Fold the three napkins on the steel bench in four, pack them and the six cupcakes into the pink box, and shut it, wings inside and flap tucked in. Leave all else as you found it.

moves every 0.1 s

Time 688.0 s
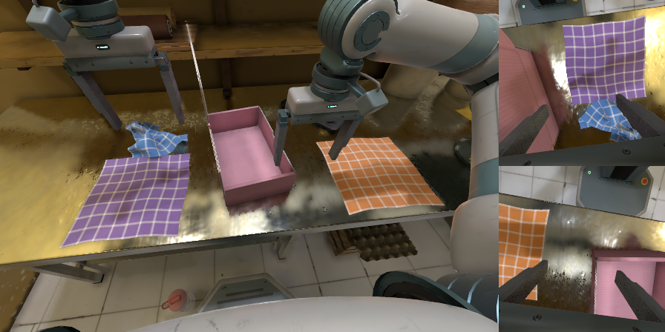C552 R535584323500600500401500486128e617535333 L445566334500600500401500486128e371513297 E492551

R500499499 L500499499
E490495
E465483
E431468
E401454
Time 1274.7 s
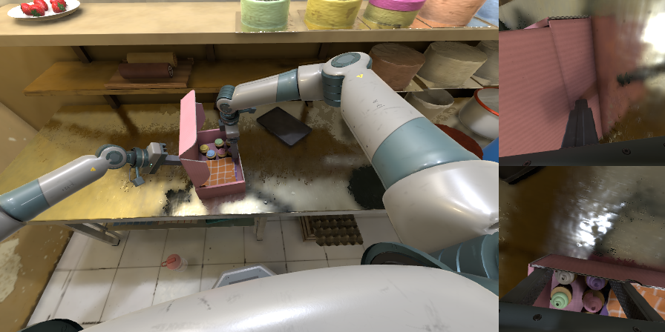C555 R483658389498599512519512403103e559559355 L444650362567562540437576488000e355594263 E488554

R501504500
hold
R501501499
hold
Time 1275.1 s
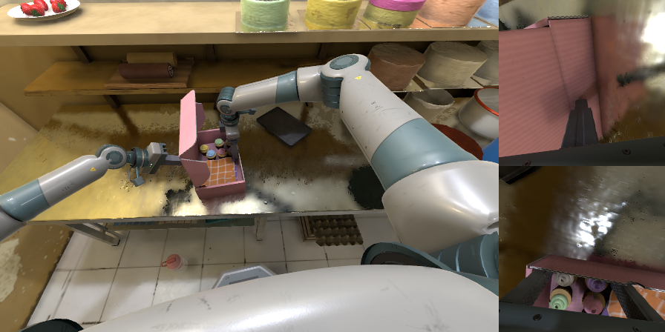C555 R483659389498599512519512403103e559560354 L444650362567562540437576488000e355594263 E488554

hold
R501499499500500500497
hold
hold
R501499499500500500497
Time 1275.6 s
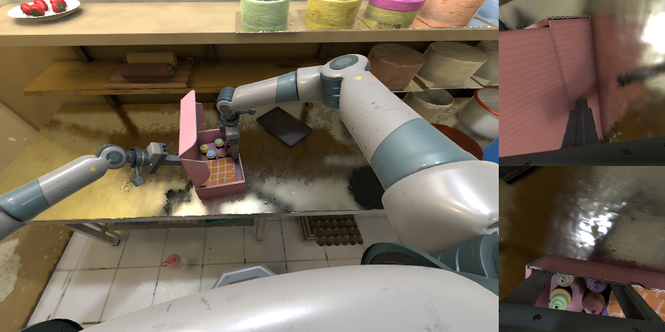C555 R483659389498599512519512403100e559560354 L444650362567562540437576488000e355594263 E488554

hold
R501499499500500500497
hold
R501499499500500500497
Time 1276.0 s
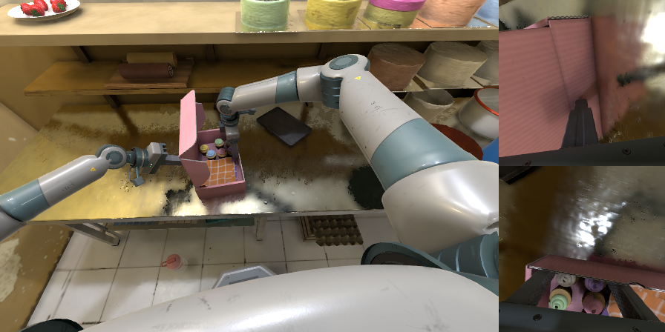C555 R483659389498599512519512403095e559560354 L444650362567562540437576488000e355594263 E488554

hold
R501499499500500500497
hold
R501499499501500500497
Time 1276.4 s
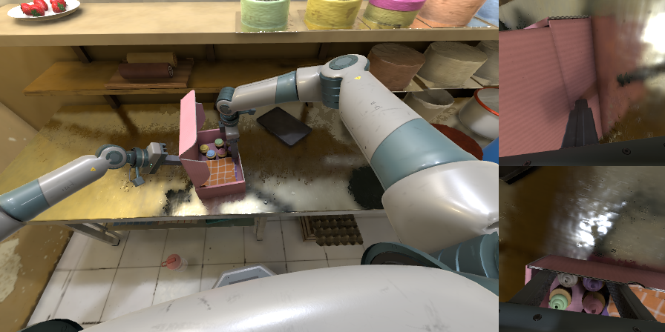C555 R483659389498599512519512403089e559560354 L444650362567562540437576488000e355594263 E488554

hold
hold
hold
hold
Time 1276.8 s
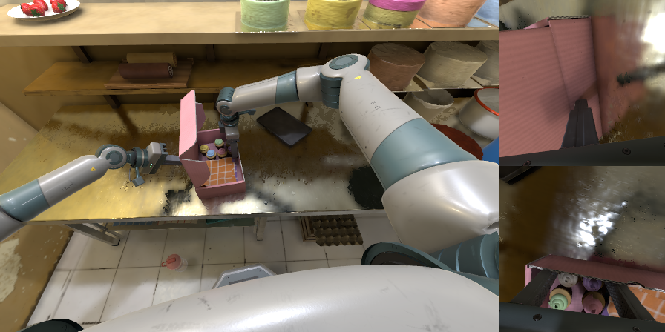C555 R483659389498599512519513403086e559560354 L444650362567562540437576488000e355594263 E488554

R502499499500500501497
R502499499500500501496
hold
hold
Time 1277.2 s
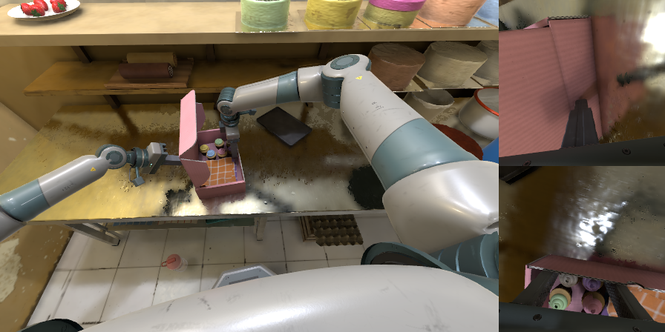C555 R483659389497599512519513403083e560560355 L444650362567562540437576488000e355594263 E488554

R501499500
hold
hold
hold
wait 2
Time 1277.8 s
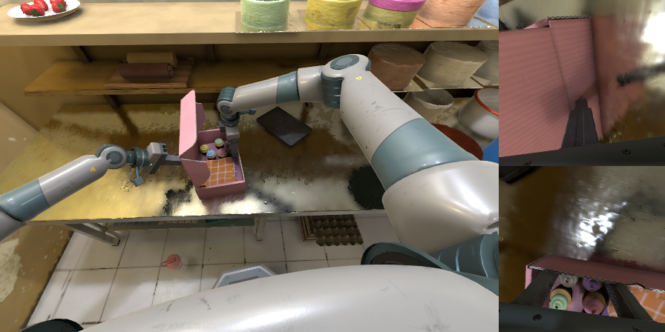C555 R483659389497599512519513403082e559560354 L444650362567562540437576488000e355594263 E488554

R500499499
R499499498
R498499498
R497499498
R497499498
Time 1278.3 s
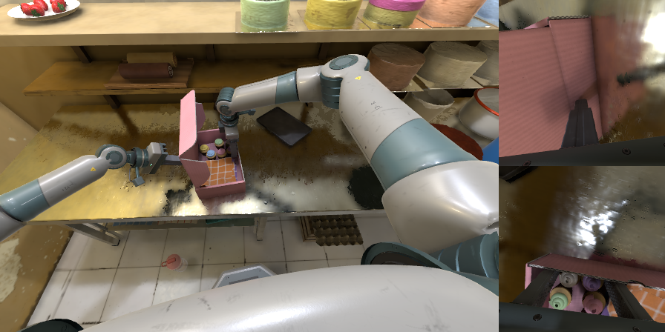C555 R482659389497599512519513403082e559560354 L444650362567562540437576488000e355594263 E488554

R497499498
R498499498
R498499499
R499499499
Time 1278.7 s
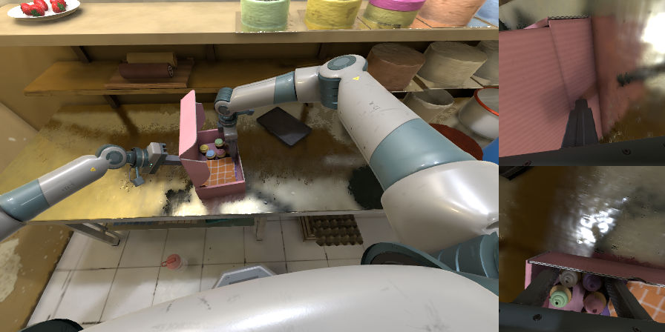C555 R481659389497599512519513403082e558560354 L444650362567562540437576488000e355594263 E488554

hold
hold
hold
hold
R501499499500500500513
